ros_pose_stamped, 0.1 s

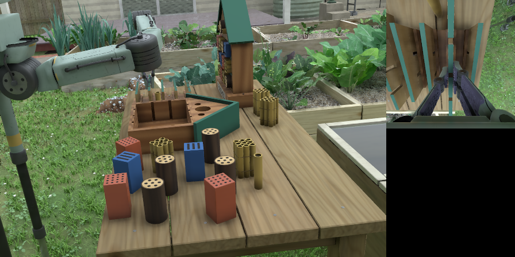R 578 366 89, 0 0 -100, -100 0 0, 8. Base. Camera 638 -1190 505, 6 93 -37, 99 -9 -7
pose: {position: {x: 0.5780, y: 0.3658, z: 0.0893}, orientation: {x: -0.708, y: 0.707, z: 0.000, w: 0.000}}
gripper: {position: 0.0082}
base: {forward: 0.0000, left: 0.0000, turn_left: 0.000}

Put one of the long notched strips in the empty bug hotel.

pose: {position: {x: 0.5811, y: 0.3502, z: 0.1285}, orientation: {x: -0.706, y: 0.708, z: -0.001, w: -0.001}}
gripper: {position: 0.0000}
